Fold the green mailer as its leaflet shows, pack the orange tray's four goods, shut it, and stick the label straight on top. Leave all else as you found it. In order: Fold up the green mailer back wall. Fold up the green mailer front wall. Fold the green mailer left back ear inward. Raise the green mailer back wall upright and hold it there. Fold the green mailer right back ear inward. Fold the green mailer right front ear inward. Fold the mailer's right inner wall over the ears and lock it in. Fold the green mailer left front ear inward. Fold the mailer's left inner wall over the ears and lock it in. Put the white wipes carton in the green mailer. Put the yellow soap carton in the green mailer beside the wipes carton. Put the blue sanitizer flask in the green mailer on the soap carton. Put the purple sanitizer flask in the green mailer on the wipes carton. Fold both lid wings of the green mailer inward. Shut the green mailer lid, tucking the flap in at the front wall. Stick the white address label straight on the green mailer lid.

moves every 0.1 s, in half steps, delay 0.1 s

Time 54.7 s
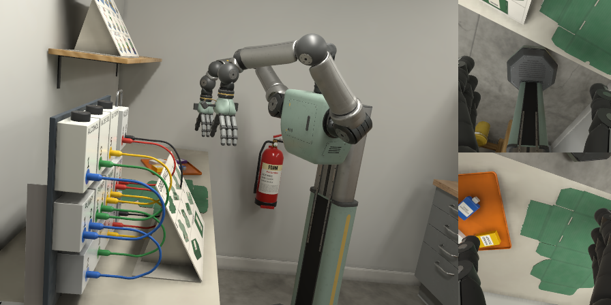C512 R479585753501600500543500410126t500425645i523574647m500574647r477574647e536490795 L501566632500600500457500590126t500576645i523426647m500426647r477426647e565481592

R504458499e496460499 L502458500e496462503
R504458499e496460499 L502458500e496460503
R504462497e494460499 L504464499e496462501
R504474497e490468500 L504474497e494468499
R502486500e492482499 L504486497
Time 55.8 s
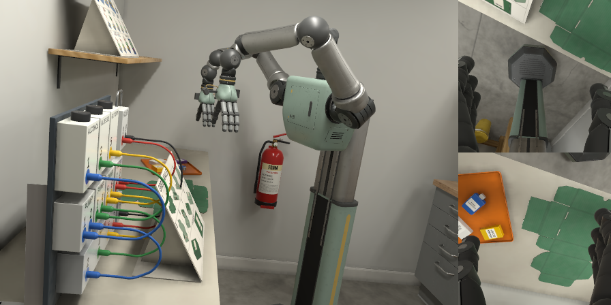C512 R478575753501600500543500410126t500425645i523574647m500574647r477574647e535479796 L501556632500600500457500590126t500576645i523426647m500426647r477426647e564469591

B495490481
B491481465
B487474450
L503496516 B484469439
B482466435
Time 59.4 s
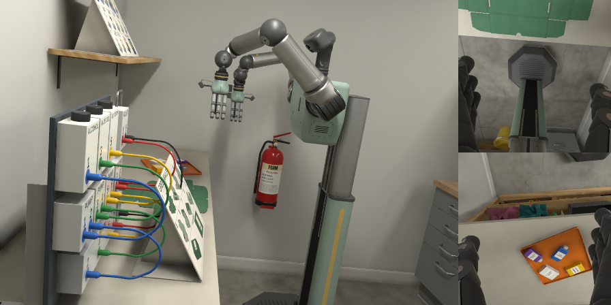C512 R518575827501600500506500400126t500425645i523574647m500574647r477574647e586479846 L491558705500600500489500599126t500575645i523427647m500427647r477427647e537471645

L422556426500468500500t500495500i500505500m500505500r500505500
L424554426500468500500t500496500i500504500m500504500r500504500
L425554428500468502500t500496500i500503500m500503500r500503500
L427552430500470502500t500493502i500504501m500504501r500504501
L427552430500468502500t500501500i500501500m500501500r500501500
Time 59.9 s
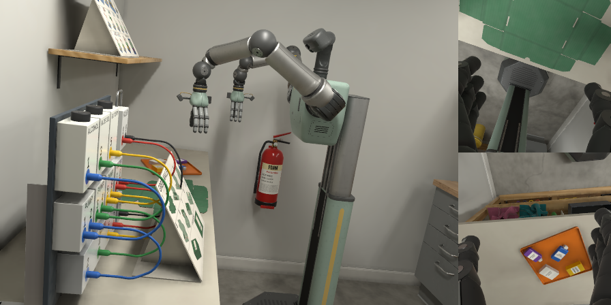C512 R517575827501600500506500400126t500425645i523574647m500574647r477574647e586479846 L471572687500600500462500593117t500568645i523433647m500433647r477433647e530480641

L427554430500468502500t500501500
L425556428500468500500t500491502i500505501m500505501r500505501
L423554428500468500500t500500499i500500499m500500499r500500499
L427552432500470502500t500497500i500501500m500501500r500501500
L433550435500470502500t500504498i500497499m500497499r500497499e466584545
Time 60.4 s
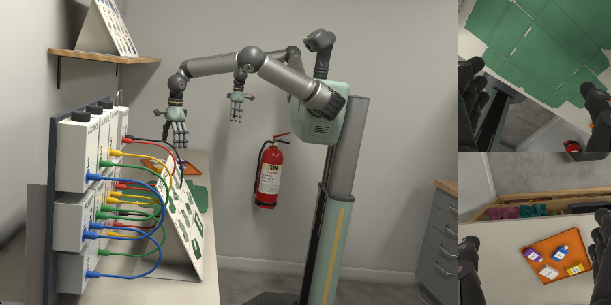C512 R517575827501600500506500400126t500425645i523574647m500574647r477574647e587479846 L448589666501600501434500575111t500565646i523436647m500436647r477436647e520499645

L459530457500480502500e477564538
L489508485
hold
hold
hold
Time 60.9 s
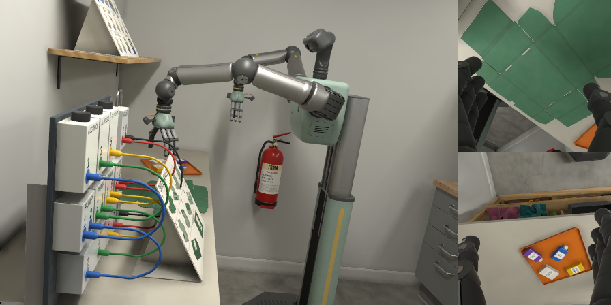C512 R518575827501600500506500400126t500425645i523574647m500574647r477574647e587479846 L442592661500600501428500569116t500568645i523434647m500434647r477434647e517507649

hold
hold
L506498498
hold
hold
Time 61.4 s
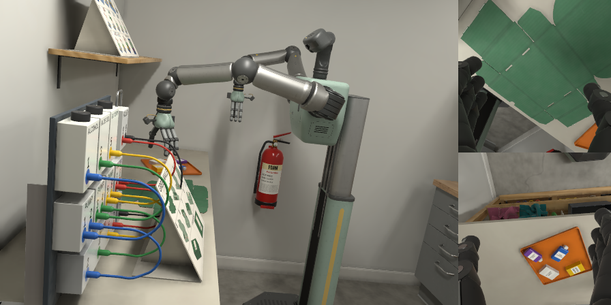C512 R517575827501600500506500400126t500425645i523574647m500574647r477574647e587479846 L442593661500600500428500569116t500568645i523434647m500434647r477434647e517507648

hold
hold
hold
R502500498
R502502498498504502500
R502506498494506502500
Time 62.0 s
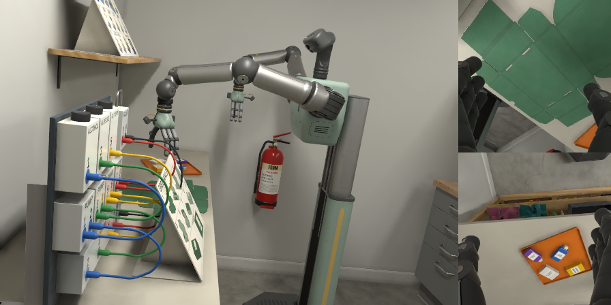C512 R518575827501600500506500400126t500425645i523574647m500574647r477574647e587480846 L442592661500600501428500569116t500568645i523434647m500434647r477434647e517506648

R502510500492508501500
R500514500490510503500
R498518498488512503500e502538522
R496522494486514503500e500546526
R495526490484514503500e500550526
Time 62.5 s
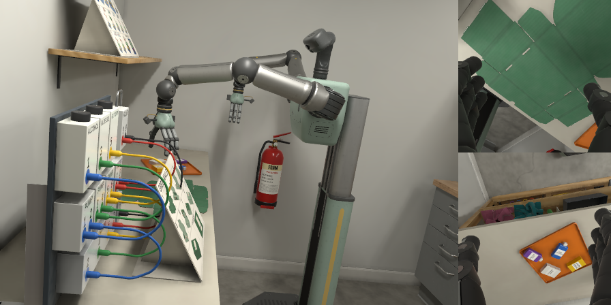C512 R517579827499600491498491400126t500425645i523574647m500574647r477574647e589485850 L442592661500600501428500569116t500568645i523434647m500434647r477434647e517506648

R493530487482516503500e498558526
R491534481480516500500e496562526
R490538475478516500500e492568523
R486542469478516498500e488576523
R483546461476514498500e482584521
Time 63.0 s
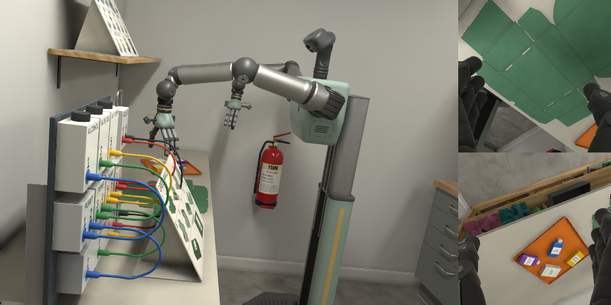C512 R513589822495596472482471406126t500425645i523574647m500574647r477574647e589505858 L442592661500600501428500569116t500568645i523434647m500434647r477434647e517506648

R480548450476514496500e475586516
R475548438474512496500e465590509
R474548428474510494500e458592503
R470546417475508492500e452592498
R469542407477504492500e441590489
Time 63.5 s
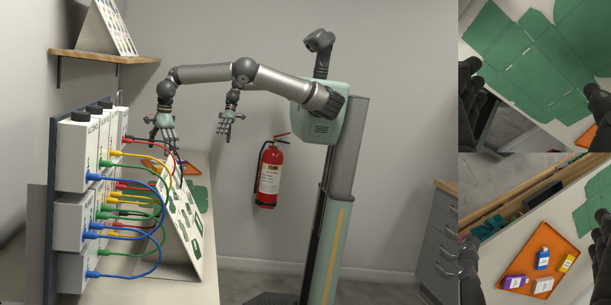C512 R506603805496587450469452418126t500425645i523574647m500574647r477574647e580528860 L442592661500600501428500569116t500568645i523434647m500434647r477434647e517506648

R466538395477500490500e431586479
R467534385479498490500e422580470
R470526377483496489500e417568461
R474520372487494489500e409558453
R478514368489490489500e406546444
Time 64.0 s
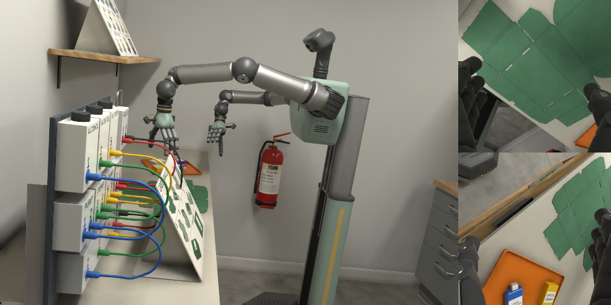C512 R497612775505575435464440428126t500425645i523574647m500574647r477574647e559548851 L442593661500600501428500569116t500568645i523434647m500434647r477434647e517506648

R484510368493488489500e405534436
R488504369499486492500e401522428
R492500371502484494500e404510422
R498498373504482494500e404498414
R503498382508482497500e411486411
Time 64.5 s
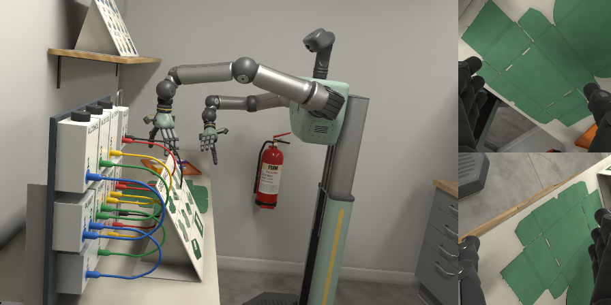C512 R493614739521572434469441425126t500425645i523574647m500574647r477574647e533553832 L442592661500600501428500569116t500568645i523434647m500434647r477434647e517506648

R507496390514482499500e417476405
R508496402516484501500e425470404
R509496410518484505500e433458404
R508496422521486508500e443450405
R505496434523486510500e451446404
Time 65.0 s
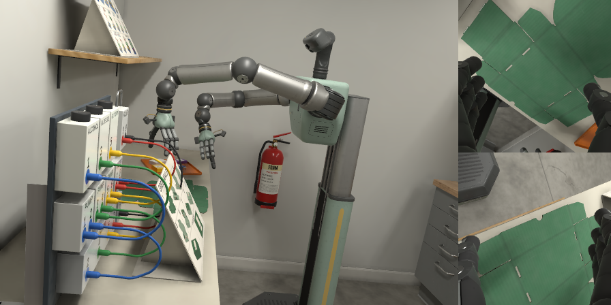C512 R495614712530581449483452414126t500425645i523574647m500574647r477574647e514543807 L442592661500600501428500569116t500568645i523434647m500434647r477434647e517506648

R502498444523488512500e461446407
R500498452523490514500e469444409
R497496462523490514500e479444412
R494496469523492516500e484448419
R490494475523494518500e492450421
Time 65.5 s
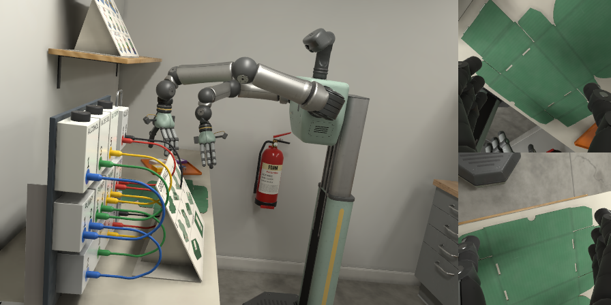C512 R494614700526592470496470405126t500425645i523574647m500574647r477574647e507531788 L442592660500600501428500569116t500568645i523434647m500434647r477434647e517506648

R487494481521494518500e498456428
R485492487519496516500e501456436 L504498500
R487494491517498515500e504464444
R485490493515498515500e506468448
R486492495513498513500e508472454
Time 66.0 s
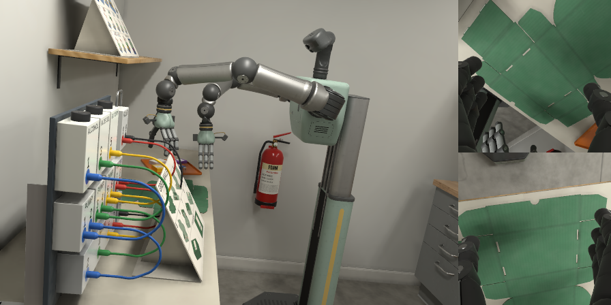C512 R490613695512599489503488401126t500425645i523574647m500574647r477574647e507518770 L442592660500600501428499569116t500568645i523434647m500434647r477434647e517506648

R488490497511498513500e507478462
R492492497507498511500e506484470
R492494499505498508500e506486476
R494494502504500506500
R498496502502500502500
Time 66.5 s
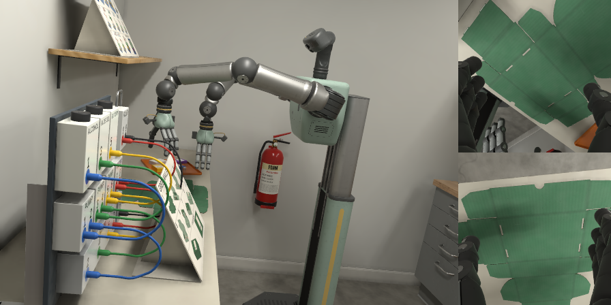C512 R486612694501600499506498400126t500425645i523574647m500574647r477574647e509511761 L442593660500600501428499569116t500568645i523434647m500434647r477434647e517506648

hold
hold
R504498500
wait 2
R506496502
hold
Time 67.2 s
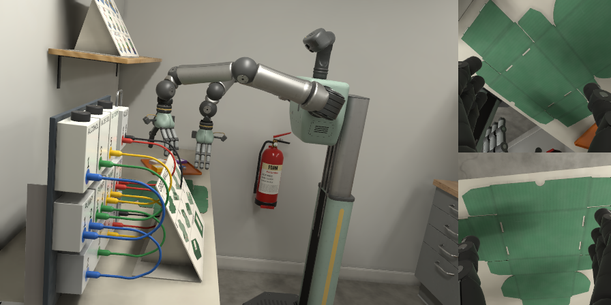C512 R486611694500600499506499400126t500425645i523574647m500574647r477574647e509511760 L442592660500600501428499569116t500568645i523434647m500434647r477434647e517506648

hold
hold
R476532502
R448562500
R432564499502500502500
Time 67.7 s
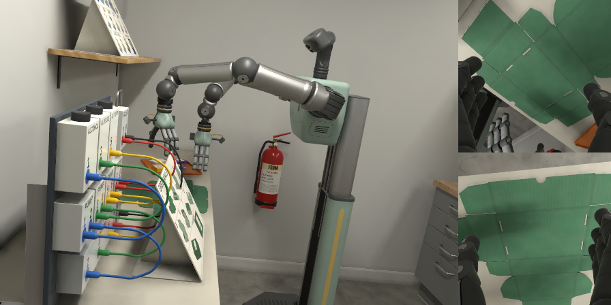C512 R482616694501600499506499400126t500425645i523574647m500574647r477574647e509513759 L442592660500600501428499569116t500568645i523434647m500434647r477434647e517506648

R430556498
R450568498
R476580502
R492554503
R500516502
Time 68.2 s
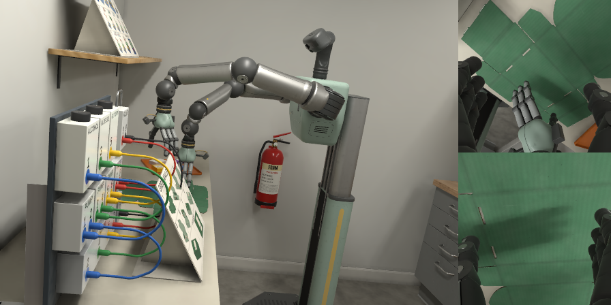C512 R468636693500600500506500400126t500425645i523574647m500574647r477574647e511530747 L442592660500600501428499569116t500568645i523434647m500434647r477434647e517506648

hold
hold
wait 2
R502498504
hold
hold
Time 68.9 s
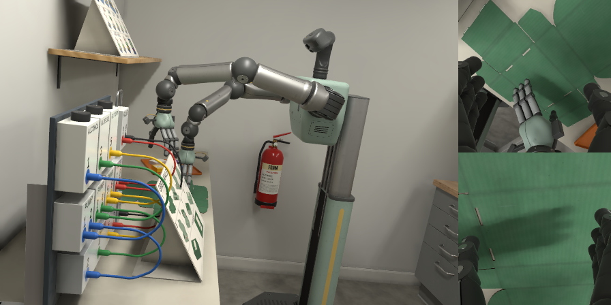C512 R468636693500600500506500400126t500425645i523574647m500574647r477574647e511530747 L442592660500600501428499569116t500568645i523434647m500434647r477434647e517506648

hold
R506532500
R508562499
R510562499
R506542500
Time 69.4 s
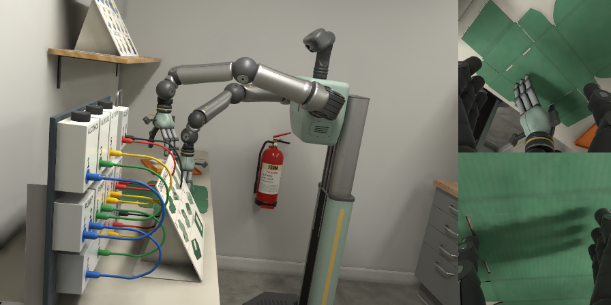C512 R469645693500600500506500400126t500425645i523574647m500574647r477574647e511535745 L442592660500600501428499569116t500568645i523434647m500434647r477434647e517506648

R504528502
R504516502
hold
R508516505
R525518516
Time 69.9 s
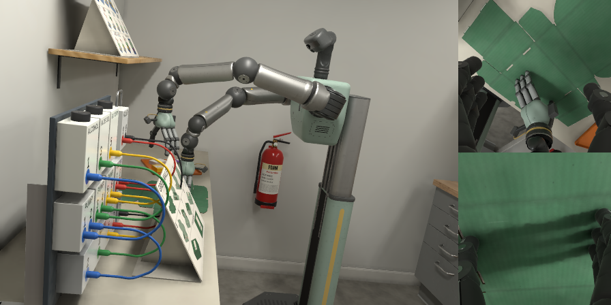C512 R469648693499600500506500400126t500424645i523574646m500574646r477574647e513540743 L443592660500600501428499569116t500568645i523434647m500434647r477434647e517506648

R546518530
R563518537
R567516539i500497502
R567516539t500502501i500496502m500497501
R565518539i500495502r500497501
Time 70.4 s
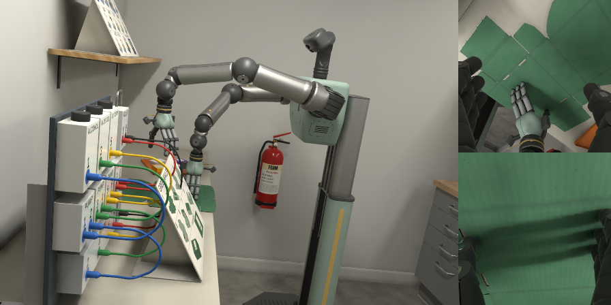C512 R479648699498600499506500400126t500422644i523577645m500577645r477576646e509537755 L442592660500600501428499569116t500568645i523434647m500434647r477434647e517506648

R563518537t500504502i500494502m500496502
R563518539i500494502m500495502r500496501
R563518539i500493502
R563518541t500505503i500493503r500496502
R563518539t500506503i500493503m500494502
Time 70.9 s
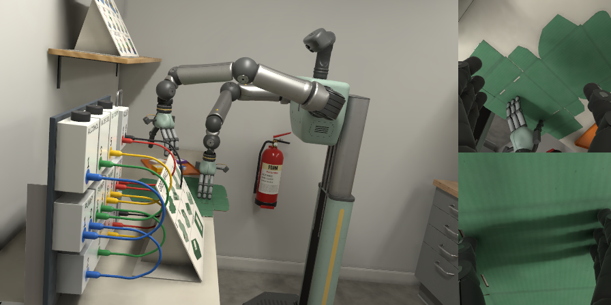C512 R493648707498600499506499400126t500422644i523576645m500576646r477575646e507536769 L442592660500600501428499569116t500568645i523434647m500434647r477434647e517506648

R561520539i500492503
R544520528t500507503m500494503
R525520516502498496500i500491504r500496502
Rt500508503
Rt500508503m500493503
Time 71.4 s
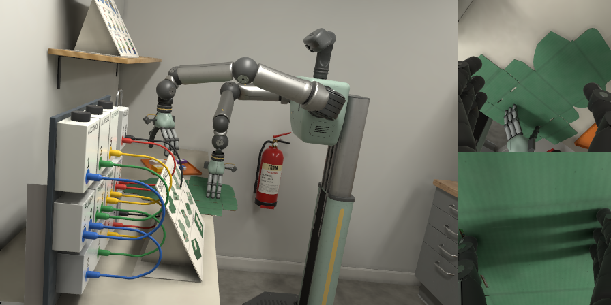C512 R501648712498600499506499400126t500422644i523576646m500576646r477575646e507536775 L442592660500600501428499569116t500568645i523434647m500434647r477434647e517506648

R513520507502500498500t500508503i500491503
R513518509502500506500t500509503r500495502
R515516509501498514500i500491503m500492503
R517516507500498522500i500491503
R517518507502500528500t500509504
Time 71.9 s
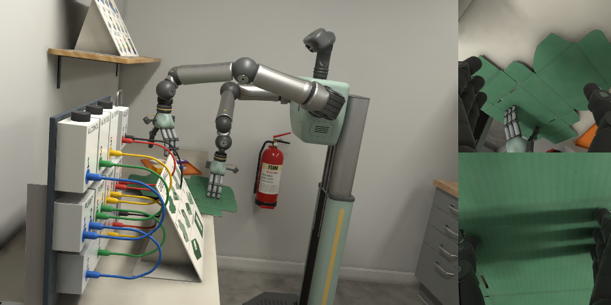C512 R502648712490599498507499400126t500423644i523574647m500575646r477575646e507536776 L442592660500600501428499569116t500568645i523434647m500434647r477434647e517506648

R515518507501500532500t500510504r500494502
R513520507501500536500
R513520507501500536500m500492502
R509518507501500534500i500494502r500493502
R506518506501500534500m500492502
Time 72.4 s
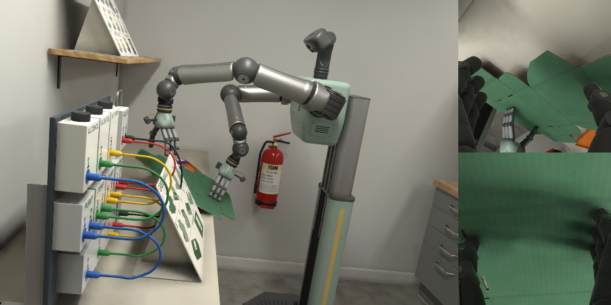C512 R504649713458591496507498400126t500425645i523571648m500574647r477575646e507539771 L443592660500600501428499569116t500568645i523434647m500434647r477434647e517506648

R504516506502500530500
R502514506503500518500i500497501r500492503
Ri500498501m500494502
Ri500499500m500495502
R496508504t500507503i500500501r500492503
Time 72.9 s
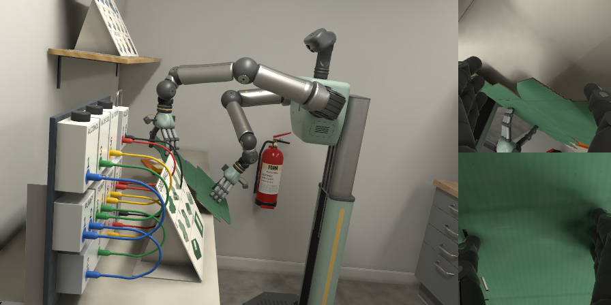C512 R505650713442581494508499400126t500426645i523570648m500572647r477575646e509545763 L443592660500600501428499569116t500568645i523434647m500434647r477434647e517506648

Ri500501500m500496502r500491504 L500508502
Ri500501500 L490550505498500500500
Rt500506502i500502499 L481596509
Rt500505502r500490504 L489622507
Ri500502499m500497502 L506622502
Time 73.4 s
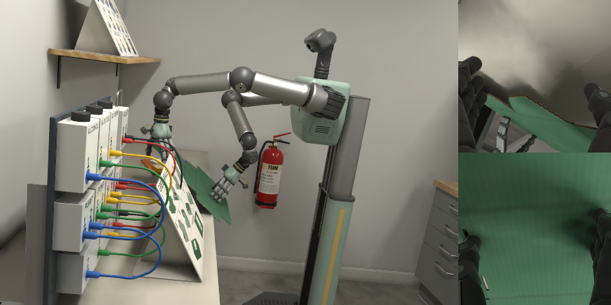C512 R505650713442581494508499400126t500426646i523571648m500573647r477575646e509545763 L440606661500600500428500569116t500568645i523434647m500434647r477434647e515515653

Ri500502499m500497502 L532580501e499540462
Rt500504502i500503499m500497501 L550530502e505498430
Ri500502499r500489503 L536502501e506488450
L514498501e503496490
Rm500499500 Le500506506
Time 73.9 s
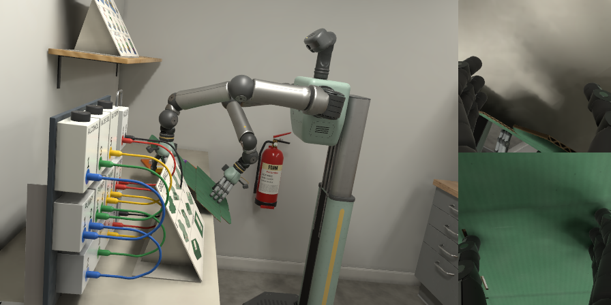C512 R505650712442581494508499400126t500425646i523574647m500572648r477574647e509546763 L447621662500600500428500569116t500568645i523434647m500434647r477434647e515523643

Rt500504501
hold
Rm500499500
hold
Rm500500499r500490504 L502498504t500499500
Rm500501500
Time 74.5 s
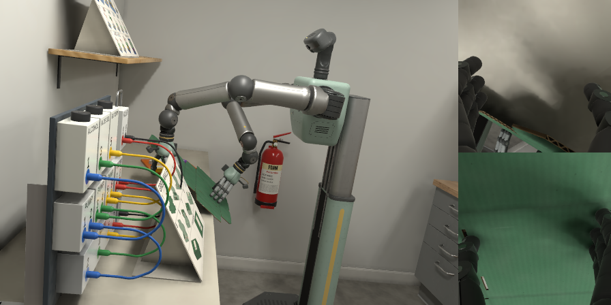C512 R505650713442581494508499400126t500425645i523574646m500573647r477574646e509546763 L447621662500600500428500569116t500568645i523434647m500434647r477434647e515523643

hold
hold
R492506503502502496500t500503501
R484500503503502492500r500489504
R476494502503502488500m500501500 Lt500501500
R468492501503502482500
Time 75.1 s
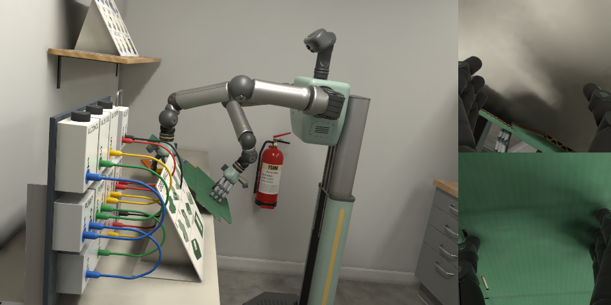C512 R505650713445584495508499400126t500425645i523575646m500573647r477575646e508543766 L447621662500600500428500569115t500567645i523434647m500434647r477434647e515523644

R462492501504502476500t500502502 Lt500501501
R456494501502504472500i500499500
R456496501503504468500
R454500502505502468500 Lt500499500
R456504503503502468500t500504501m500499500
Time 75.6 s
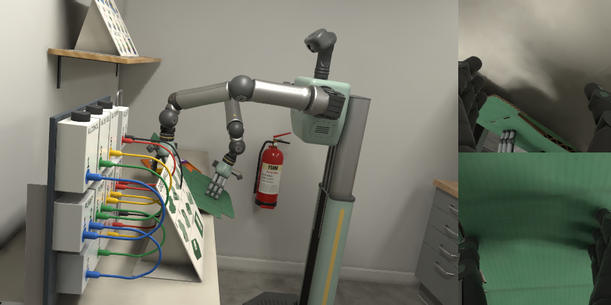C512 R499647712465593496508499400126t500423645i523574646m500575647r477572647e507537774 L447620662500600500428500569117t500569645i523434647m500434647r477434647e515523644

R460506503503504468500i500499501r500492502
R464508501503504468500t500505501r500493502 Lt500499500
R470510500502502470500r500495501
R478508500502500478500r500498500
R482508501503500488500r500499500
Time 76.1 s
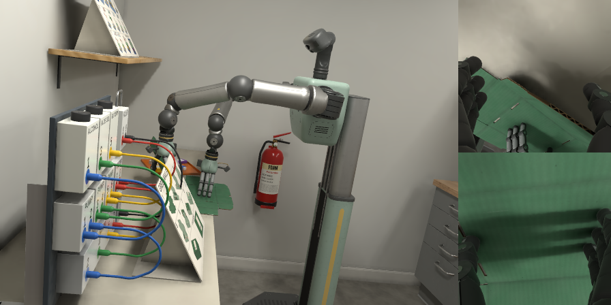C512 R490648712496600499507499400126t500425645i523575646m500574646r477568648e507537775 L447621662500600500428500569115t500567645i523434647m500434647r477434647e515523643

R490508501502502496500i500498501r500500501
R496510502i500498501r500500501
Rt500502501r500501500
Rr500501500 Lt500500499
Rt500501501 Lt500501499
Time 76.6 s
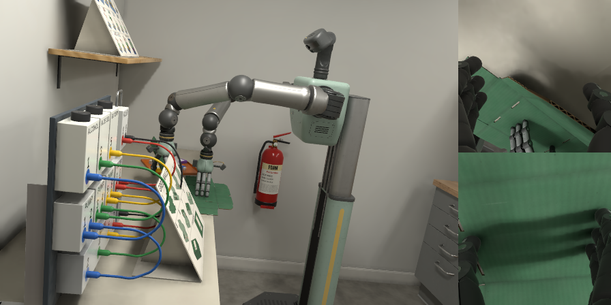C512 R489648712499600499507499400126t500425645i523574647m500574646r477571648e507537774 L447621662500600500428500569115t500567645i523434647m500434647r477434647e515523643

Rr500502499
Rr500503499
R500510504499498508500 L516484501
R502510504496498526500t500501501r500503499 L538458499498498500500
R506510506493498540500r500503499 L558444499
R508512507491498543500r500501499 L572448504t500500501
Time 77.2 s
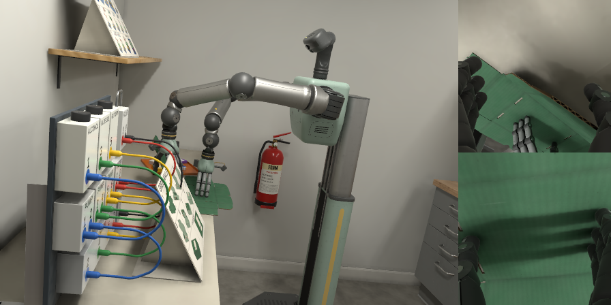C512 R489647712487599497508498400126t500424645i523574647m500574647r477573647e507537778 L452615662500600499427501568116t500568644i523434647m500434647r477434647e518516634

R508512507491500543500 L578462506
R509514507491502543500e503520508 L580472506502500500500
R509516507491502543500i500497501e504526498 L582480508
R509516507491504543500e505536492 L584486509t500498500
R508516507491504533500e505534492 L584494509
